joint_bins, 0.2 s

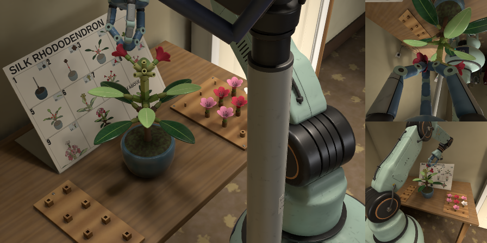R joints 17 41 64 26 107 136, 490 -40 329, -42 55 -72, -86 -49 13, 0, tips 0 -9 146, 7 4 146, -6 3 146. Torso joints 309. Base. Camera -293 659 1016, 49 -56 -66, -75 -66 0

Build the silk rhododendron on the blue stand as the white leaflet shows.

128 127 131 128 126 127 0 128 128 128 128 128 128 128 128 128 128 128 128 128
